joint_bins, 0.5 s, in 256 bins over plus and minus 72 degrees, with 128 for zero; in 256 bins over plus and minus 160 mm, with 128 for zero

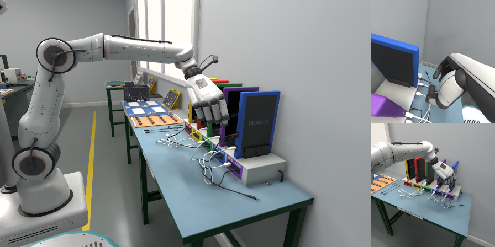R joints 10 12 82 -63 86 84, 659 -231 219, 36 -4 -93, -23 -97 -5, 11, tips 24 43 154, 25 90 157, 9 62 105, -14 57 94, -31 55 84. Torso joints 272. Base. Camera 187 -812 452, 47 83 -30, 88 -48 2

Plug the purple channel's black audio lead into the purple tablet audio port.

147 140 115 135 122 119 20 128 128 128 128 128 128 128 128 128 128 128 128 128 128 128 128 128 128 128
